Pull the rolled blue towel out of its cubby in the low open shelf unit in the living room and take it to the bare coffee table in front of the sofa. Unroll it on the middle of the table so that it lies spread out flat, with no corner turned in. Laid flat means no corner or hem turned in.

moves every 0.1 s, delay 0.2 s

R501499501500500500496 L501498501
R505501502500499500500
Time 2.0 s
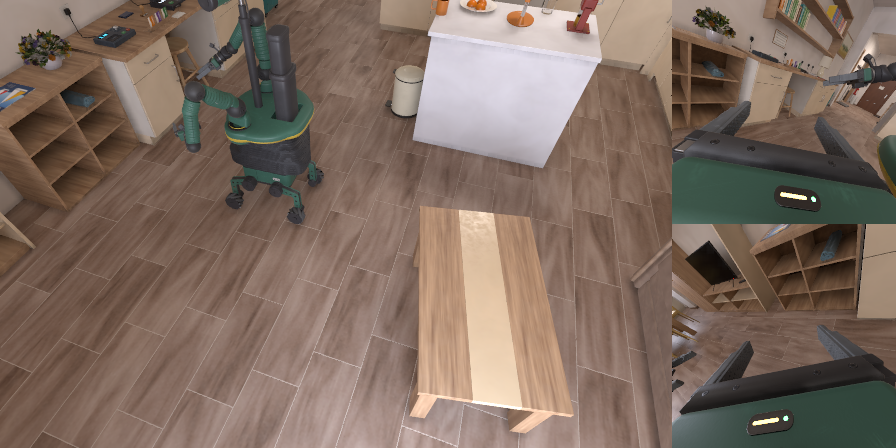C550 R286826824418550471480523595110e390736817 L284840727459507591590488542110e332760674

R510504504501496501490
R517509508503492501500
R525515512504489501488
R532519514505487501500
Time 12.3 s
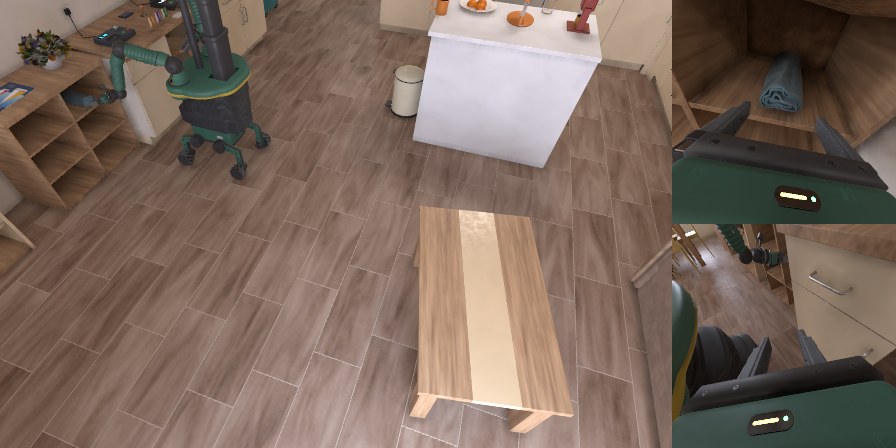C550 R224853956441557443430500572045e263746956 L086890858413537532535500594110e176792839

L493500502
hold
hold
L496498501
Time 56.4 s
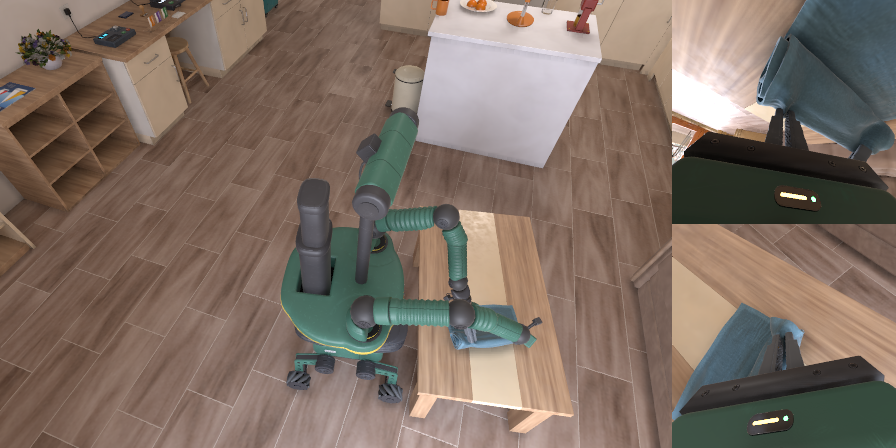C550 R692895429543582539567501426008e598795401 L640895421529577443588502547006e597772484

hold
hold
hold
hold
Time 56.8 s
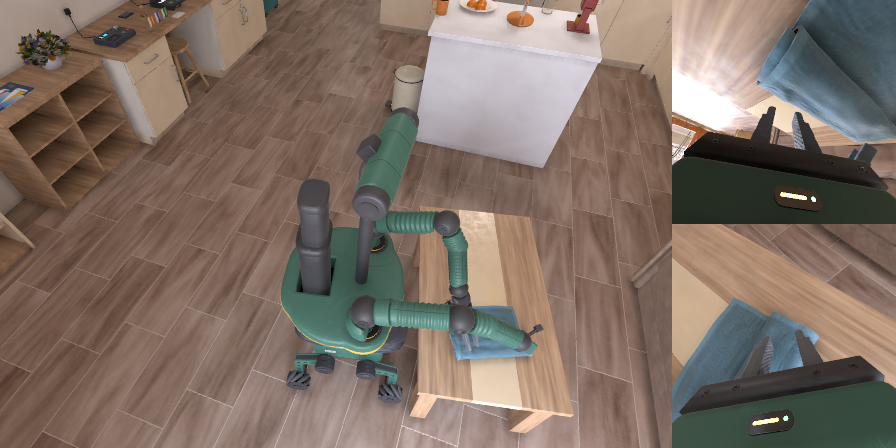C550 R693897425543582539567500426046e598798399 L640897416529577443588502547038e597774481

R499497501 L500498501
R499493501 L500493501
R499487501 L500486500
R499478500 L499476501
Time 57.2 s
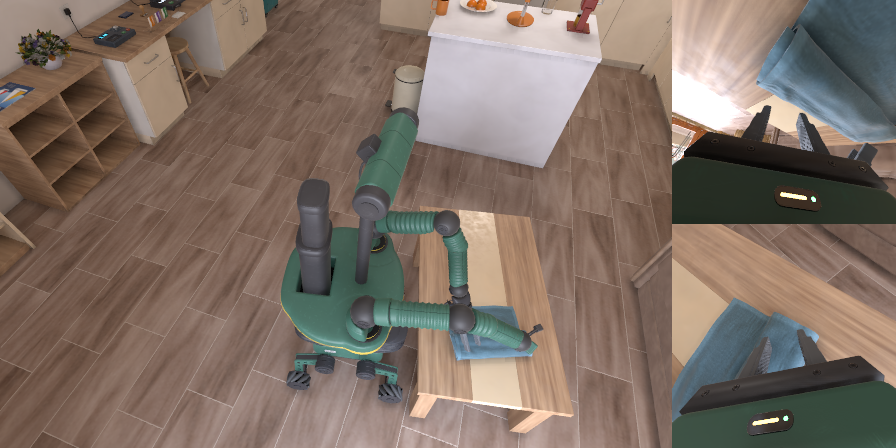C550 R692897425543582538567500426045e598797399 L640897417529577443588502547045e597774481

R499471501 L499470504
R499472507500501500500 L498472511
R498477515e496486505 L497479520
R497487526501502499500e497489508 L496490532e496488520
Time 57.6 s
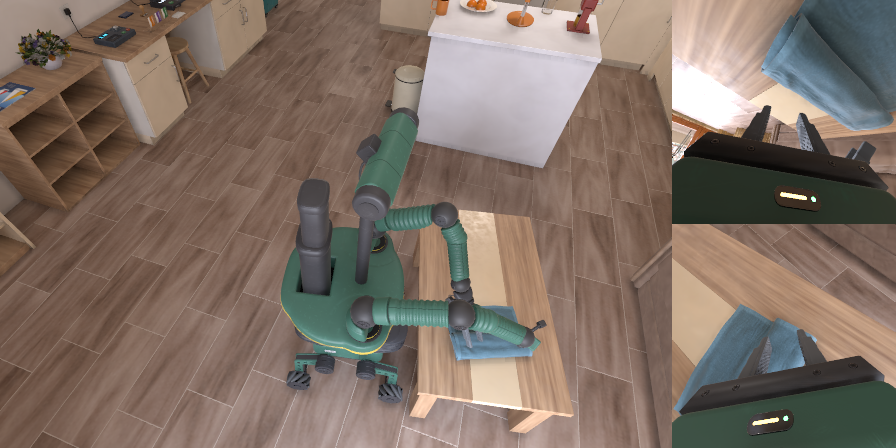C550 R692888425543582538567500425045e597791400 L640887418529577443588502548045e594768486

R496495534501503499500 L494499541e499492520
R495500539501503499500 L493503546
R495501542500503499500 L494503547
R495502542500503498500 L494504547
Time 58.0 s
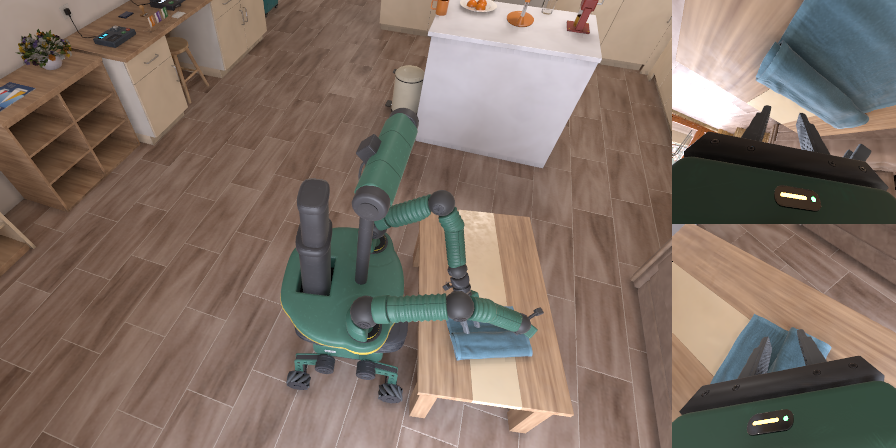C550 R691884437545581538564500423045e595786404 L638884432529577443588502548045e592762494

R495502542501503498500 L494504547
R495502540501503499500 L494504547
R496501537501502499500 L493504546
R497501528501502499500 L493504544
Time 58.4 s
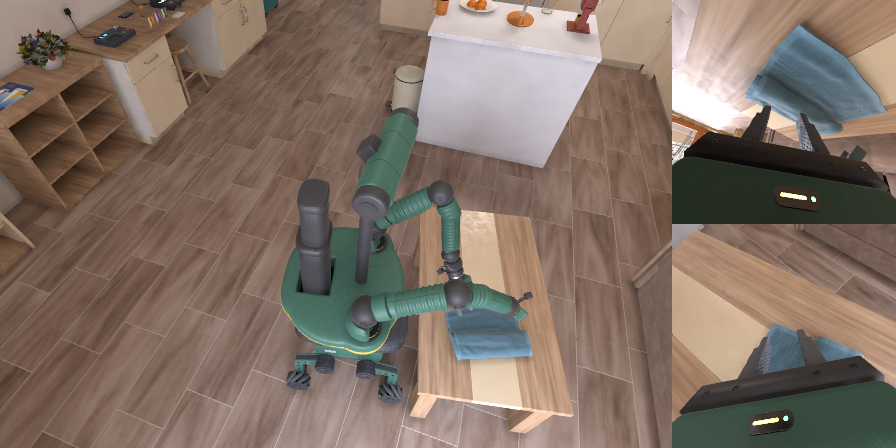C550 R689885455548580536560500420045e595784414 L636886453529577443588502547045e593760505

R497500518 L494503540
R498499508 L496502531
L497501520
L498500509
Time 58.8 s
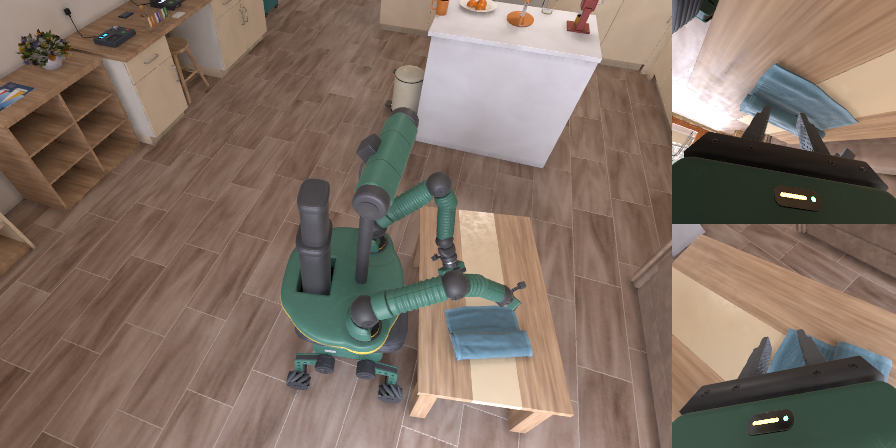C550 R688886466550579536559500419045e595784422 L633888472529577443588502547045e593760516

hold
L500499500500500500500
hold
hold
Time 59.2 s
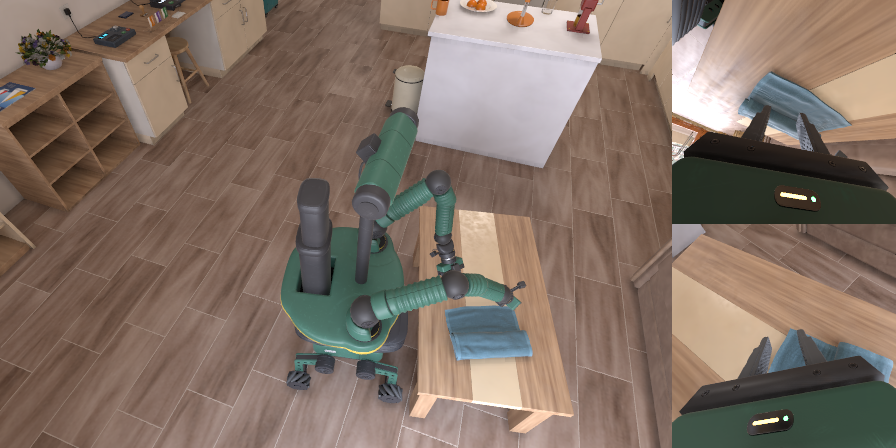C550 R688886466550579536559500419045e595784423 L633888475529577443588502547045e593760519

hold
R499498500 L499498499
L499498498
R499498501
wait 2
